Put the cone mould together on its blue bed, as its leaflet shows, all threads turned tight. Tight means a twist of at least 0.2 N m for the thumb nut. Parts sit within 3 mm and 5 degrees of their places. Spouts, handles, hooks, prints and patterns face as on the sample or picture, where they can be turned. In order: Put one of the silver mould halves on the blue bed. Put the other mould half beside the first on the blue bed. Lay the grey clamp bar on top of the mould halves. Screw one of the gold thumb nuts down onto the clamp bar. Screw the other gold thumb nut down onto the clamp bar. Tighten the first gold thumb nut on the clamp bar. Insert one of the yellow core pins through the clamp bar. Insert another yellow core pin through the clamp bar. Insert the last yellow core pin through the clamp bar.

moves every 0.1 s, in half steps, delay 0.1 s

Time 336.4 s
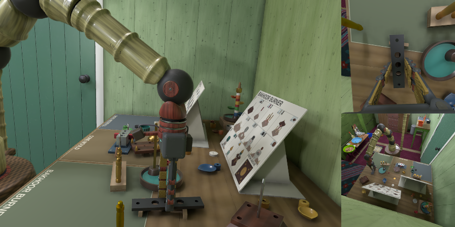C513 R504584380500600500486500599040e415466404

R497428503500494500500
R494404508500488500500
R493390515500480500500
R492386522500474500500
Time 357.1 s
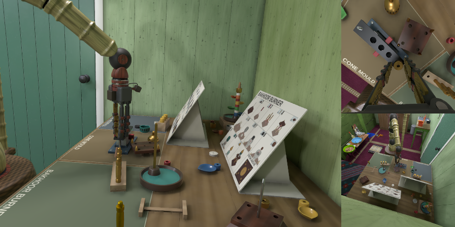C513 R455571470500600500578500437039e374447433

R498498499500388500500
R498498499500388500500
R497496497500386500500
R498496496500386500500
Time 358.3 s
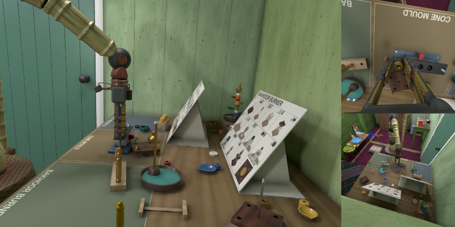C513 R455571470500600499476501597039e373447433

R498496499500386500500
R498496499500386500500
R498498499500388500500
R498498499500388500500
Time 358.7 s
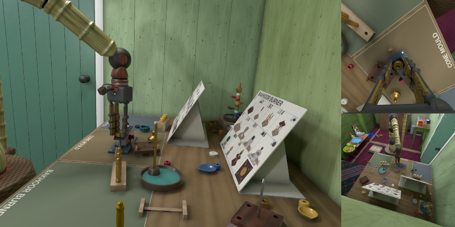C513 R455571470501600499412501548039e373447433

R498496499500386500500
R498496499500386500500
R498496499500386500500
R498496499500386500500
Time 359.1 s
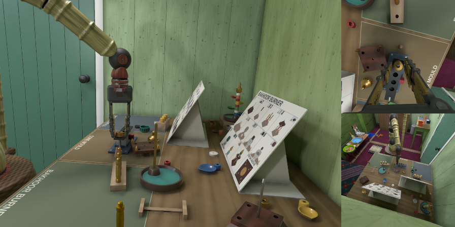C513 R455571470501600500409500458039e373447433

R498496499500388500500
R498498499500388500500
R498498499500386500478
R497496500500386500500
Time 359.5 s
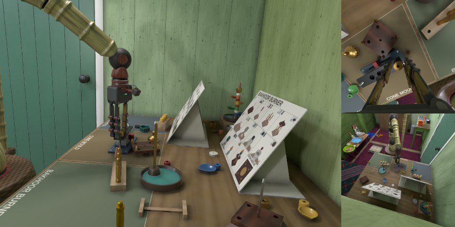C513 R455571470501600500460500408039e374447433

R496496499500402500500
R497496497500480500500
R500498497500562500500
R500496497501604498500
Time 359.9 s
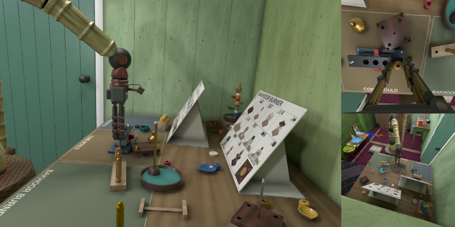C513 R455571470500600500488500401028e374447433

R498498496500614500500
R498498496500616500500
R498498496500614500500
R498498496500614500500
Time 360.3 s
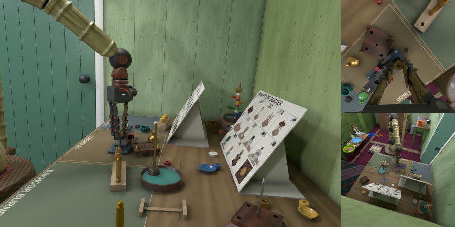C513 R455571470501600500419500442028e374447433

R498498496500614500500
R498498496500614500500
R497498495500614500500
R495498496500616500500
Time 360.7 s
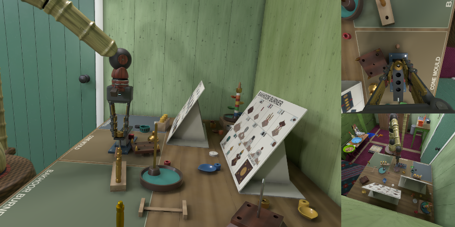C513 R455571470500600500401500510027e374448433

R495498496498616499500
R495498496498614499500
R495498496500614500500
R495498496498614499500
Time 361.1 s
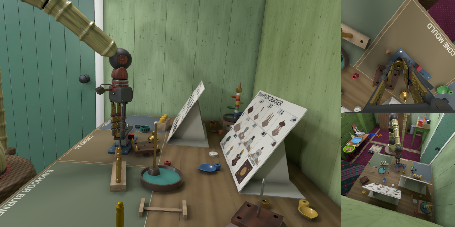C513 R455572470500600500441500581027e373447433

R495498496498614499500
R497498497500614500500
R497498497500614500500
R496498499498614499500
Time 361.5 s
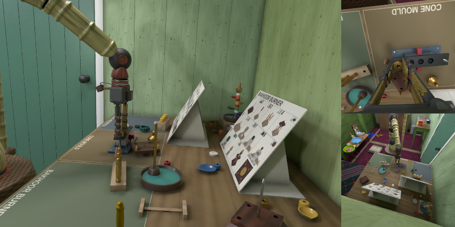C513 R455572470500600500520500598027e373448433

R496498499498614499500
R496498499500614500500
R497498497500614500500
R497498497500614500500
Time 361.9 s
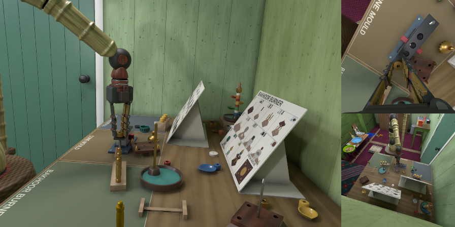C513 R455572470500600500591500542027e373448433

R498498499500614500500
R498498499500614500500
R498498499500614500511
R498498499500614500500
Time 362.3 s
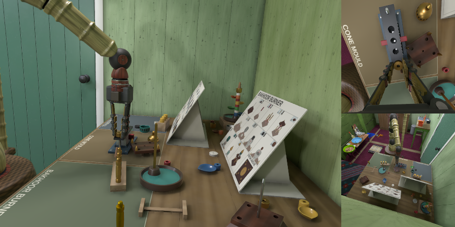C513 R455572470500600500592500461027e374448433

R498498499500606500500
R498498499498568499500
hold
R498496499500504500500
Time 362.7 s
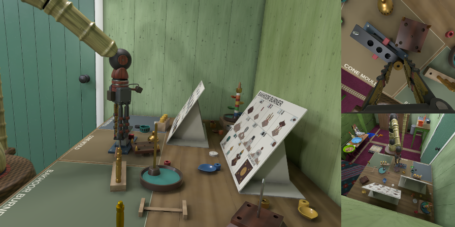C513 R455572470500600499561499421038e374448433

hold
hold
hold
R497496497501456498500
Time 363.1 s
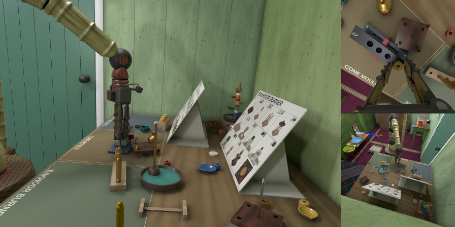C513 R455572470500600499561500421038e374448433

R497496497500412500500
R497496497500396500500
R498496499500394500500
R497498497500394500500
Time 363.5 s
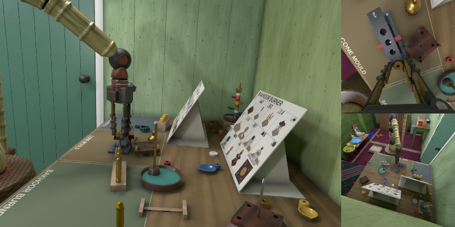C513 R455572470500600499598499478038e373448433

R497498497500394500500
R497496497500394500500
R498496499500394500500
R498496499500394500500
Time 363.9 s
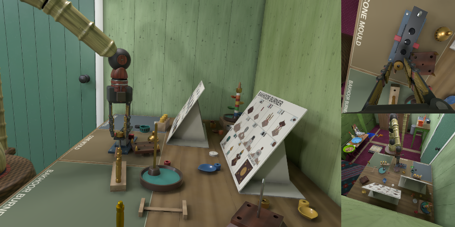C513 R455572470501600500585500553038e373448433

R500498497499394502500
R498496496499394502500
R500496497500394500500
R498496499500394500500
